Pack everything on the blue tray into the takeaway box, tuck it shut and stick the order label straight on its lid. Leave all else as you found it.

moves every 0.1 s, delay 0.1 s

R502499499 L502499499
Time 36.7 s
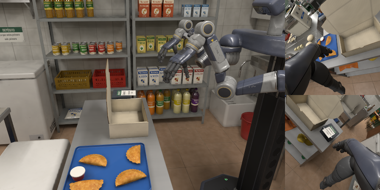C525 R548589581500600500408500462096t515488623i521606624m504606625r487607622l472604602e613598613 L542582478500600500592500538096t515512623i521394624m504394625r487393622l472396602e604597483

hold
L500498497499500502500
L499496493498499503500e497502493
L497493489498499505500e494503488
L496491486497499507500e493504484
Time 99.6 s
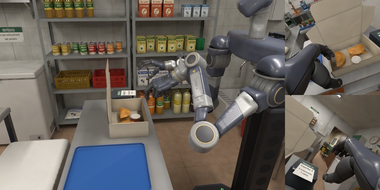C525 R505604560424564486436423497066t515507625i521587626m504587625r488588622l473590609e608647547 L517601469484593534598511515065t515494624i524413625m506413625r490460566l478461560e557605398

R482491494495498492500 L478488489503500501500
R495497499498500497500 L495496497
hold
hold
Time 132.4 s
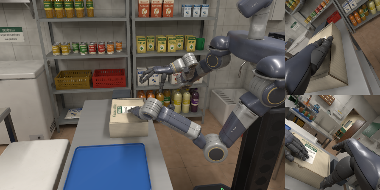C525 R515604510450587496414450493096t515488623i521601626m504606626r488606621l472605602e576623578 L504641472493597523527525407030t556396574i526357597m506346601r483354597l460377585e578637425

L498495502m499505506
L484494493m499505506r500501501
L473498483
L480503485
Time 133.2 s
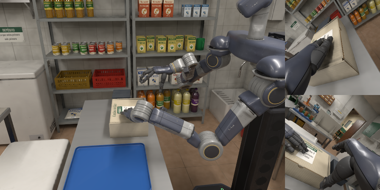C525 R516604510450587496414450493096t515488623i521601626m504606626r488606621l472605602e576623578 L496641466493597523527524407031t556396574i526356596m506345599r482354596l460377585e572633423

L502480499i501501501m497504505r500502502
L505472492m498503504r500501501
L510472483m500499499
L515476472m501498498
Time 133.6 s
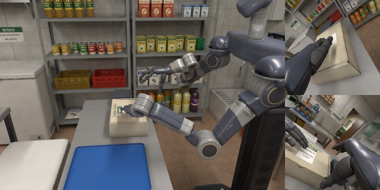C525 R515605510450587496414450493096t515488623i521601626m504606626r488606621l472605602e576623577 L497633463494597522527523407028t556396574i527357597m503349605r482356598l460377585e569631423

L517480464
L518482460
L518483460m501499499e499493474
L518482461e501491463
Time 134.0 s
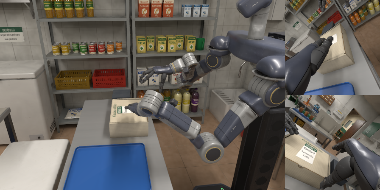C525 R515605510450587496414450493096t515488623i521601626m504606626r488606621l472605602e576623577 L504624447493597522527523407029t556396574i527357597m504347602r482355598l460377585e569630417

L518483464e503489459
L512490478e502492473
hold
L501501502
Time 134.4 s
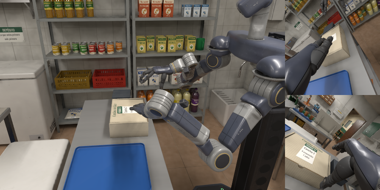C525 R515604510450587496414450493096t515488623i521601626m504606626r488606621l472605602e576623578 L509618434493597522527523407029t556396574i527357597m504347602r482355598l460377585e571628404

hold
hold
hold
L502500500
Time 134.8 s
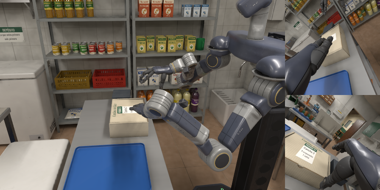C525 R515605510450587496414450494096t515488623i521601626m504606626r488606621l472605602e576623578 L509618434494597522527523406029t556396574i527357597m504347602r482355598l460377585e571627404

R502501503 L502499500
hold
hold
hold
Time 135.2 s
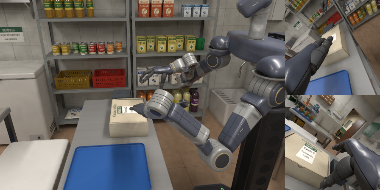C525 R516604510450587496414450493096t515488623i521601626m504606626r488606621l472605602e576623578 L509618433494597522527523407029t556396574i527357597m504347602r482355598l460377585e571627404

hold
hold
hold
hold
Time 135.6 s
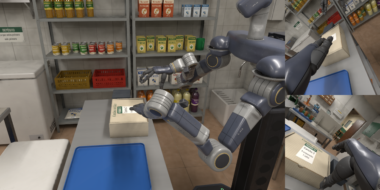C525 R516604510450587496414450493096t515488623i521601626m504606626r488606621l472605602e576623578 L509618433494597522527523407029t556396574i527357597m504347602r482355598l460377585e571627404

hold
hold
hold
hold
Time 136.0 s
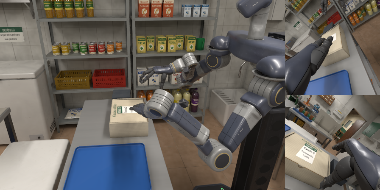C525 R516604510450587496414450493096t515488623i521601626m504606626r488606621l472605602e576623578 L509618433494597522527523407029t556396574i527357597m504347602r482355598l460377585e571627404

done
